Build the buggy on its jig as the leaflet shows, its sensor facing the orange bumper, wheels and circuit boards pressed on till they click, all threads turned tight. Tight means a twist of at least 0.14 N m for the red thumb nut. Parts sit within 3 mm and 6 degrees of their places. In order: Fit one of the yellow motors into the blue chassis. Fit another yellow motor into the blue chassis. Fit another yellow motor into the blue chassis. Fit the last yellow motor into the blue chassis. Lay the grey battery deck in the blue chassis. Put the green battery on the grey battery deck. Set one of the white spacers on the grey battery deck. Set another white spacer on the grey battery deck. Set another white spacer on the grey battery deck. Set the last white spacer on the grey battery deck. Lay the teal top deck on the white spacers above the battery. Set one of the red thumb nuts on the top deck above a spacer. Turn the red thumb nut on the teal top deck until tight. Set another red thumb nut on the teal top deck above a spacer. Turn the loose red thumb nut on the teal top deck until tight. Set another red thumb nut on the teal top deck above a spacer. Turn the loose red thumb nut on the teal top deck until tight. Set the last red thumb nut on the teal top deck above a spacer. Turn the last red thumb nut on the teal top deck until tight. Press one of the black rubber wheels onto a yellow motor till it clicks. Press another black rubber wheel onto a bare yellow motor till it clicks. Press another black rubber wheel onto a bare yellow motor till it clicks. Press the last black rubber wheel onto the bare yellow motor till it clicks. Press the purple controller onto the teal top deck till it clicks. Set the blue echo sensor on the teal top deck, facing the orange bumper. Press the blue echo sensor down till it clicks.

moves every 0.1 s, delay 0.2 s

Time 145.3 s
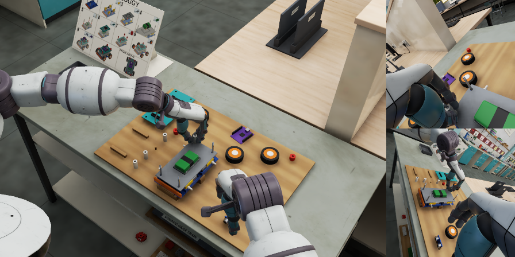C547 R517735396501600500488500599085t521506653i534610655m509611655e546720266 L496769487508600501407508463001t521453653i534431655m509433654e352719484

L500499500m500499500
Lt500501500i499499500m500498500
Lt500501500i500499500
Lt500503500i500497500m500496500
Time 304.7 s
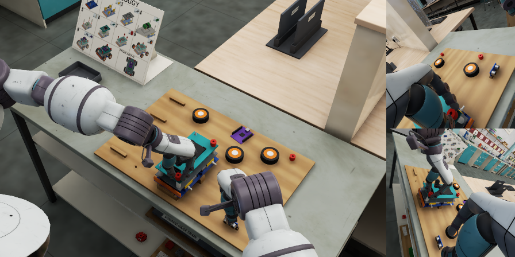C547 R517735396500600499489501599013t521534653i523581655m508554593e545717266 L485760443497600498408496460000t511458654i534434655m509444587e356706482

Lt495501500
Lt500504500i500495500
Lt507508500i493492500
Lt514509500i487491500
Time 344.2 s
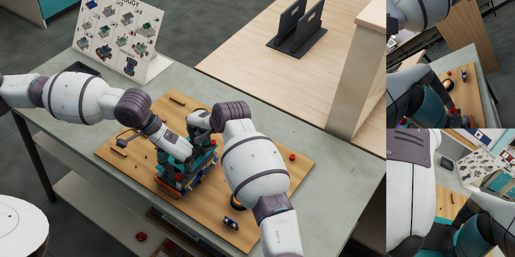C547 R499760471499600502448498586013t521534653i523582655m508554593e544723341 L485761443507600498405507529004t528460653i524428654m509444578e348716484

L501502502500500500500t491466485
hold
hold
hold
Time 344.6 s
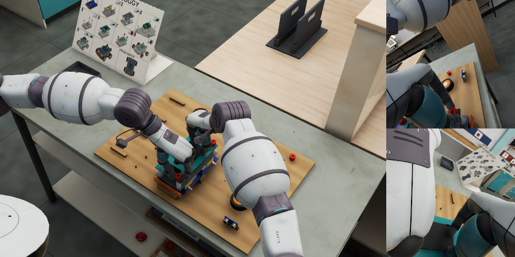C547 R499760471499600502448498586013t521534653i523582655m508554593e544723341 L485761443507600498405507529004t527460653i524428654m509444578e348716484

L502501502t495479493i504523491
L502501501t499496499i501504499
Lt500501500i500499500
hold
Lt499500500i500499500
Lt499500500
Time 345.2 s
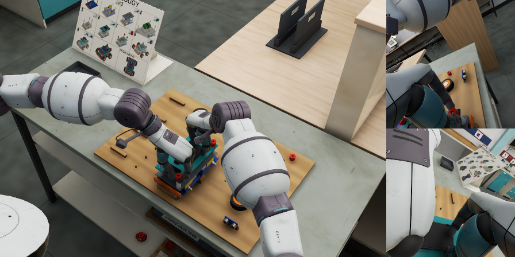C547 R499760471499600502448498586013t521534653i523582655m508554593e544723341 L485761443507600498405508529006t527462653i524427655m509444578e348716484

Ri499506502 Lt499503499i500496499
Lt496504500i499493500m500500502
Lt494504500m500501509
Lt496501500m499499509
Lt498499500m500501505
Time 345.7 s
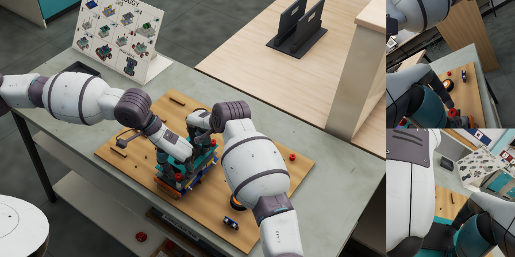C547 R499760471499600502448497586013t521534653i523581655m508554593e544723341 L485761443507600498405508530013t525466653i524421654m509445580e348716484

L501501502m500500503
Lm500500503
Lm500500503
Lm500500503
Ri500507500
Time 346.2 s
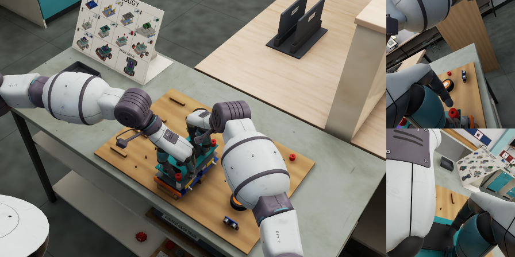C547 R499760471499600502448497586013t521534653i523581655m508554593e544723341 L485761443507600498405508530014t522466653i523419655m509445588e348716484

Lm500500502
L501502502m500500502
hold
hold
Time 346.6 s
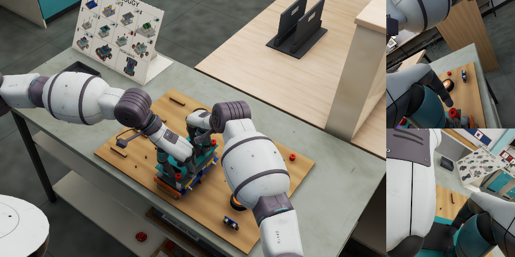C547 R499760472499600502448498586013t521534653i523582654m508554593e544723341 L485761443507600498405508530013t522466653i523419655m509445592e348716484

R500510500i499506502 L501502501
R500505500t500496500i499510502 L501501501
R500495501i499511501 L501494501
R500485501i499511501 L500487502
R503476497i499502500 L494481503
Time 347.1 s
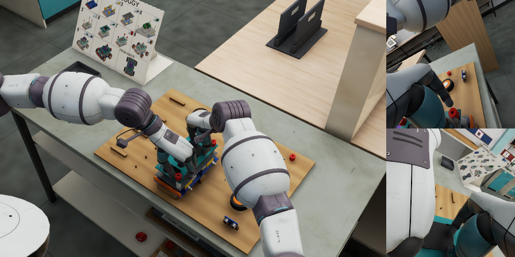C547 R499760471499600501448499585016t521533653i523585655m508554593e544722342 L486761443507600498405507530013t522466653i523419655m509445593e348717484

R509474491500501500500i500494499e501485493 L486480506500498501500
R519485481500503500500i500493499 L474482512500495501500e474489497
R529498471500504500500 L462486518500493501500e458492496
R538511462501504500500i500497500 L452487522500492501500e450497494
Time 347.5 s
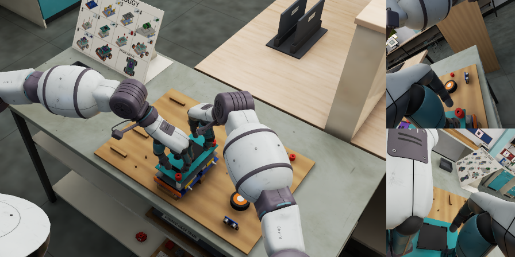C547 R503751468500600500450500586020t521531653i522588655m508554593e544717338 L480752447506600498404507526013t522466653i523419655m509445593e342713483

R542518458501505501500 L447487525500491502500e445500492
R544520456500505501500 L444484527500490503500e442498488
R544520455500505501500 L443484527500490503500e444501486
R544521455500505501500 L443484527500490503500e447503484
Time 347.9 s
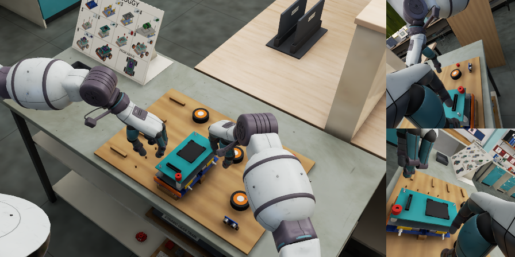C547 R518756453499600502455498589019t521530653i522586655m508554593e549721323 L462747455506600499401506516013t522466653i523419655m509445593e325712481

R544520456500506500500 L443485527499490503500e449505482
R540519459500505500500 L444485527499490503500e451504480
R535517464500504500500 L446486526500491503500e457505480
R525519474500503500500 L454487522500492502500e464506482
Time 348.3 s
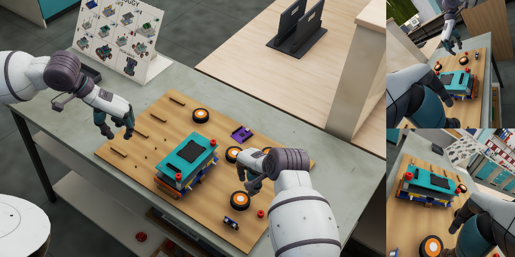C547 R536764435499600503462497592019t521530653i522585655m508554593e551726301 L438740467503600499400503501013t522466653i523419655m509445593e302713474

R516522484 L464492518500493502500e473507486
R508522494499501500500 L478499513e484503491
R503519498 L488506507500498502500
R500512500 L496506503
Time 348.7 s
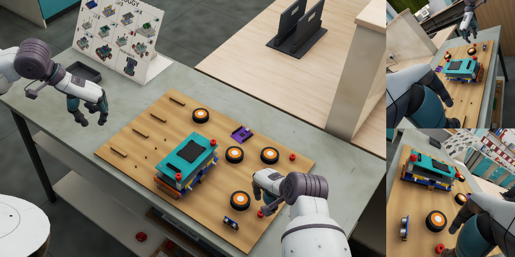C547 R545772425499600503465496594019t521530653i522585655m508554593e551730288 L420736475502600499401502490013t522466653i523419655m509445593e286716466

R500505500 L499503501
R500500500
hold
hold
hold
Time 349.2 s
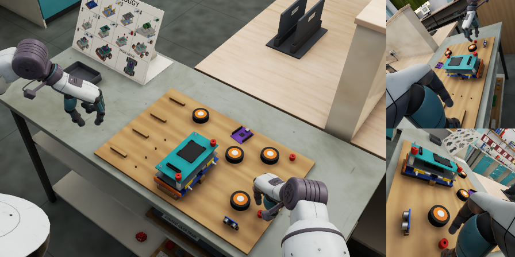C547 R546776425499600503466497594019t521530653i522585655m508554593e551731288 L418737476500600499401500489013t522466653i523419655m509445593e284717465

L500500499
L500499499
hold
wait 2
R499506500
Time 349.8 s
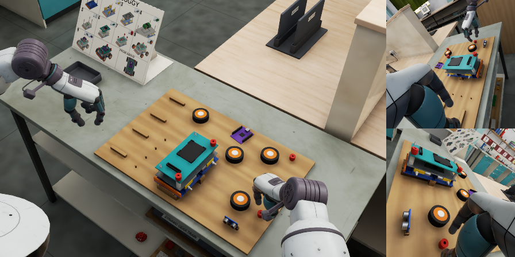C547 R546776425499600503466497594019t521530653i522585655m508554593e551731288 L418737476500600499401500489013t522466653i523419655m509445593e284717465

R498512501
R499516500
R500515500 L500500500
R500509500
hold
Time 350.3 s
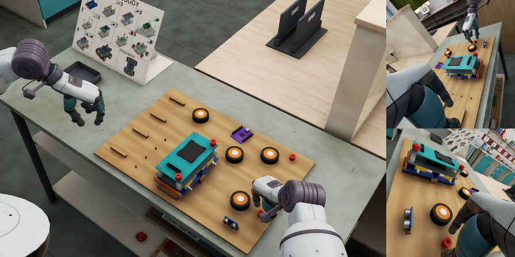C547 R545781425499600503466497594019t521530653i522585655m508554593e551734287 L418737476500600499401500489013t522466653i523419655m509445593e284717465

hold
Ri500498500
Rt500504500i500495500
Ri500494500
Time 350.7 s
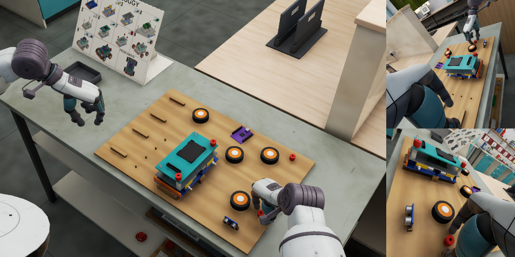C547 R545782425499600503466497594019t521530653i523585655m508554593e551734287 L418737476500600499401500489013t522466653i523419655m509445593e284717465

Ri501494500
Rt501504500i501494500
Rt501505500i501494500
Rt500505500i500494500
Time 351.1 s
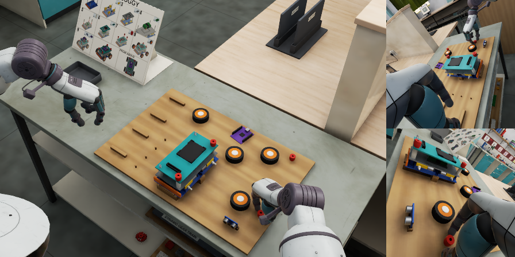C547 R545782425499600502466497594014t521532653i523579655m508554593e551734287 L418737476500600499401500489013t522466653i523419655m509445593e284717465

Rt500506500i500494500
Rt500506500i501494500
Rt500507500
Rt501505499i501496499
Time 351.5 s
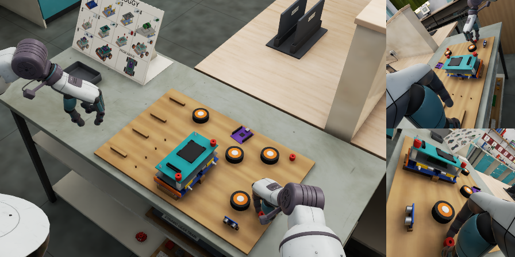C547 R545782425499600502466497594008t521535654i524572655m508554593e551734287 L418737476500600499401500489013t522466653i523419655m509445593e284717465

Rt501508497i501493497m500500497
Rt501511496i501490496m501499496
hold
Rt501511497m500500496
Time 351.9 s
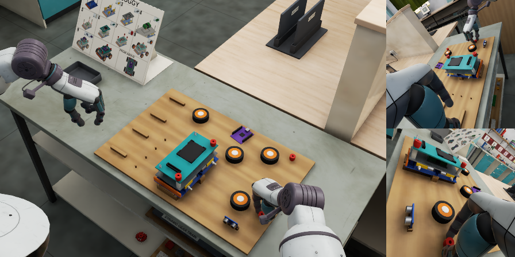C547 R545782425499600502466497594006t521536654i524571655m508554591e551734288 L418737476500600499401500489013t522466653i523419655m509445593e284717465

Rt501511498m500500496
R500501500i502490497m500500496
Rm500500496
hold
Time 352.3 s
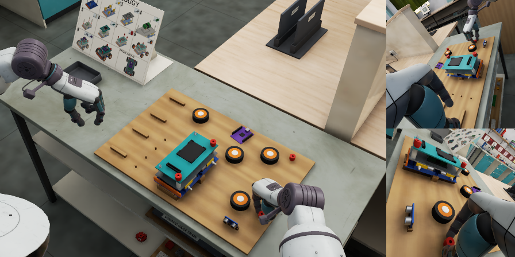C547 R545782425499600503466497594005t521537653i524570655m509554586e551734287 L418737476500600499401500489013t522466653i523419655m509445593e284717465

Rm500500496
hold
hold
Rm500501498
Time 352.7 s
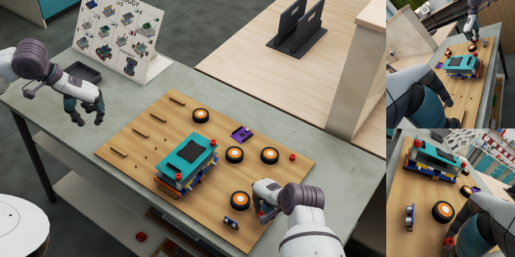C547 R545782425499600503466497594005t521537653i525571655m509554582e551734287 L418737476500600499401500489013t522466653i523419655m509445593e284717465

R500500500
R500497500
R500492500m500501499
R500484500
R500477501
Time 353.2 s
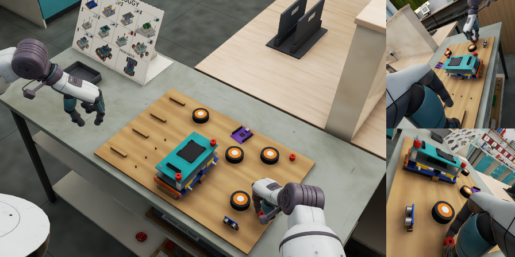C547 R545781425499600503466497594005t521537653i525571655m509555579e551734287 L418737476500600499401500489013t522466653i523419655m509445593e284717465

R498471502
R493469503500499500500e500488504
R482470507500497500500e501488510
R471474511500496500500e501488515
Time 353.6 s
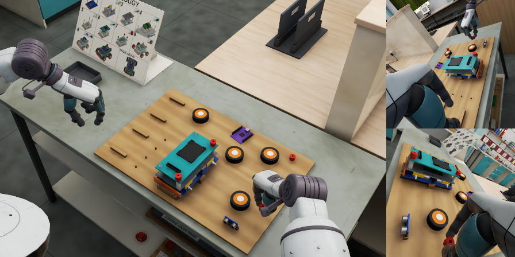C547 R545771425499600503466497594006t521537653i525571655m509555579e551732288 L418737476500600499401500489013t522466653i523419655m509445593e284717465

R459481517499494500500e501490522
R451484521499493500500e501492527
R445489522499492501500e500493533
R445490523499492501500e499492535
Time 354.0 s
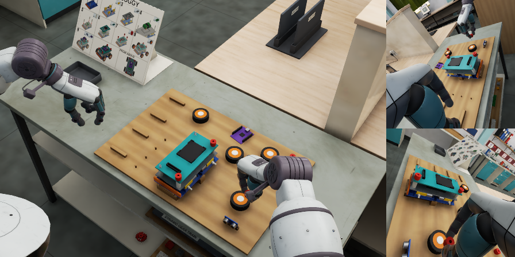C547 R528760432499600502458498591006t521537653i525571655m509555578e551726297 L418737476500600499401500489013t522466653i523419655m509445593e284717465

R444489523500491500500e498492536 L500499500
R444492522500492500500e497494537
R444489523500492501500e495492539
R444489523500492501500e493490541
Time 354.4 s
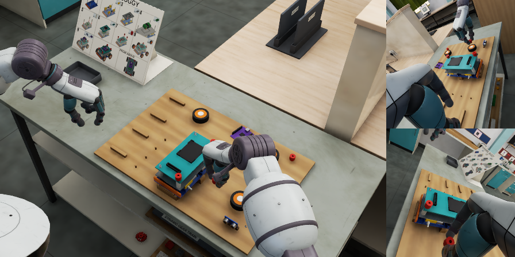C547 R505757441499600501447499585006t521537653i525571655m509555578e551723312 L418737476500600499401500489013t522466653i523419655m509445593e284717465

R445490522500492500500e491491543
R447491521500492500500t502510498i501490497e490492541
R453492519500493501500e489493538
R462496515500494501500e490495531
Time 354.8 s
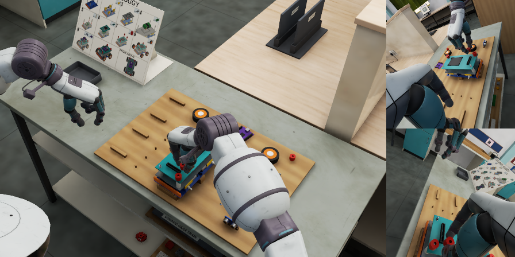C547 R481752450499600500438499578006t521537653i525571655m509555578e547718330 L418737476500600499401500489013t522466653i523419655m509445593e284717465

R475505510500496501500
R486514505500498500500
R495518501
R499514500
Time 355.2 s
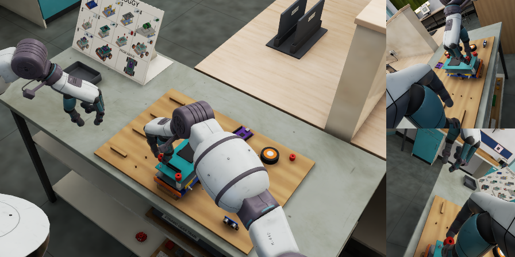C547 R470753455498600499433499574006t522537653i524571655m509555578e544717339 L418737476500600499401500489013t522466653i523419655m509445593e284717465

R500507500
R500502500
hold
hold
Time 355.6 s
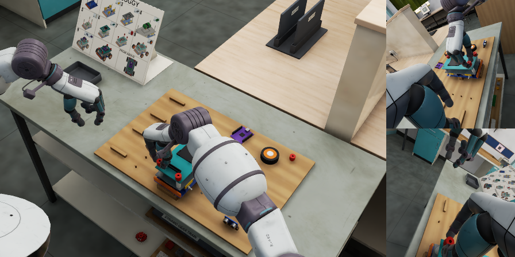C547 R469758455499600500433499574006t522537653i524571655m509555578e544720340 L418737476500600499401500489013t522466653i523419655m509445593e284717465

R500499500
R500497500500500499500
hold
hold
hold
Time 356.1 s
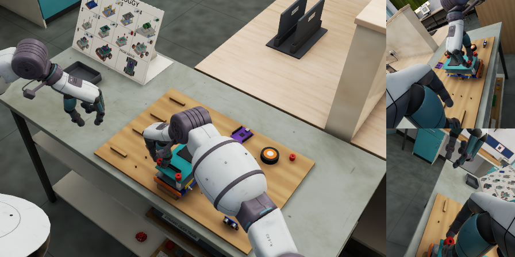C547 R469757455499600500433500574006t522537653i524571655m509555578e544719340 L418737476500600499401500489013t522466653i523419655m509445593e284717465

R500500500499500500500
R500501500
R500503501499500499500
R500505500
R500505500
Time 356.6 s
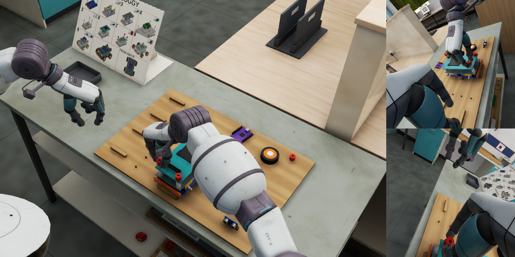C547 R469757455499600499433501574006t522537653i524571655m509555578e544719341 L418737476500600499401500489013t522466653i523419655m509445593e284717465

R500505500
R500505500
R500505500
R500504500
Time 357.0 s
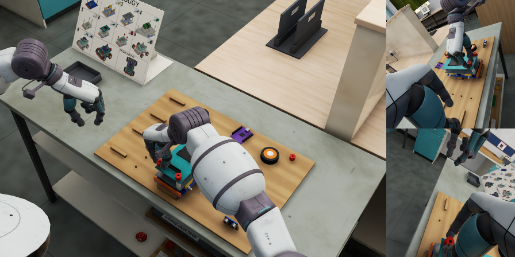C547 R469759455500600498433501574006t522537653i524571655m509555578e544720341 L418737476500600499401500489013t522466653i523419655m509445593e284717465

R500500500
hold
hold
hold
hold
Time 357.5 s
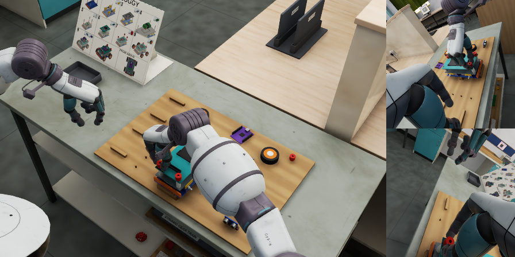C547 R469760455500600498433501574006t522537653i524571655m509555578e544721341 L418737476500600499401500489013t522466653i523419655m509445593e284717465

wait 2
Rt500501499i500499499m500500502
Rt499495500i500505500m500500503
Rt497496500i503504500m500500504
Rt491499500i508501500
Rt487504500i513496500m500500503
Rt487508500i513493500
Rt493508500i507492500m500500502
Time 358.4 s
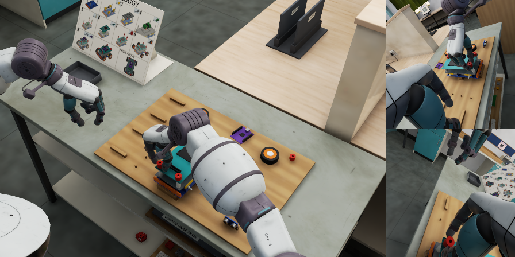C547 R469760455500600498433501574011t518534653i528575655m509555582e544721341 L418737476500600499401500489013t522466653i523419655m509445593e284717465

Rt499510500i499491499
Rt504513498i494489497m500500501
Rt506513498i493489497m500500501
Rt507508498i496494498
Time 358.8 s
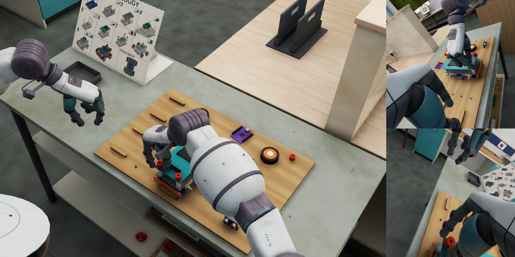C547 R469760455500600498433502574000t511540655i538565655m509555585e544721341 L418737476500600499401500489013t522466653i523419655m509445593e284717465

Ri496494498m500500501
Rt508507498i495494497
Rt509508498i494495497
Rt510508497m500500501
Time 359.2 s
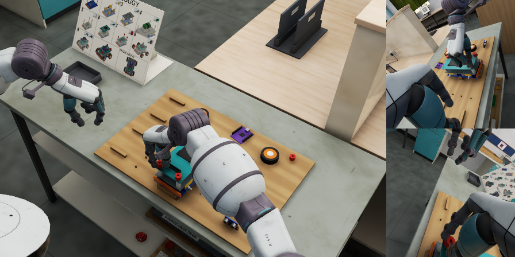C547 R469760455500600498433501574000t512541654i535564655m509555586e544721341 L418737476500600499401500489013t522466653i523419655m509445593e284717465

Rt510509497i495493496
Rt509510497i495492497
Rt508511497
Rt507512497
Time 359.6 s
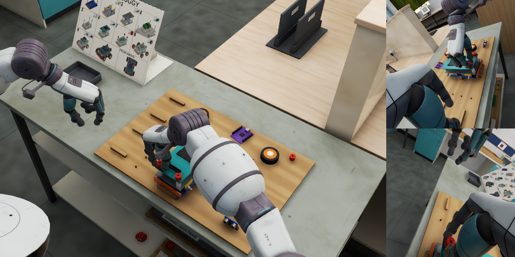C547 R469760455500600498433501574005t519537654i528569655m509555587e544721341 L418737476500600499401500489013t522466653i523419655m509445593e284717465

Rt501499499i499503500
Rt499496500i499505500
Rt497496500i500505500
Rt492499500i505502500
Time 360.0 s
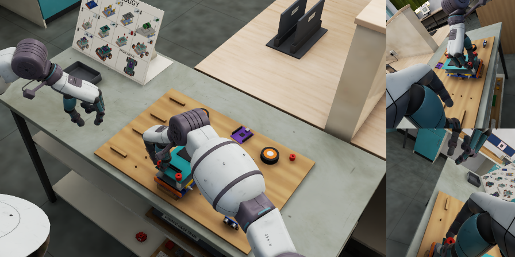C547 R469760455500600498433501574007t525536654i524571656m509555587e544721341 L418737476500600499401500489013t522466653i523419655m509445593e284717465

Rt487503500i511498500
Rt485507500i514493500
Rt489509499i510492499
Rt497509499i503491499
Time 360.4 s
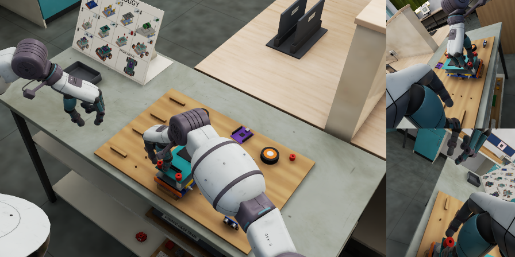C547 R469760455500600498433501574011t517534654i529575656m509555587e544721341 L418737476500600499401500489013t522466653i523419655m509445593e284717465

Rt502512499i496490498
Rt506513498i494489497
Rt507508499i495493498
Ri496494498
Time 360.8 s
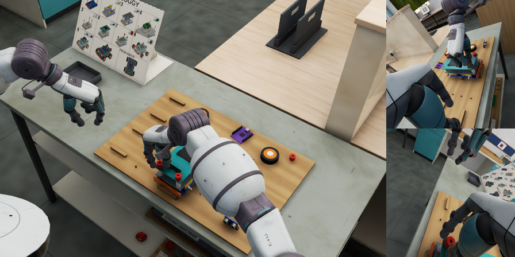C547 R469760455500600498433501574000t511541655i538564655m509555587e544721341 L418737476500600499401500489013t522466653i523419655m509445593e284717465

Rt507507498i495495497
Rt508507498
Rt509508497i494495496
R501500501t510509497i495494497
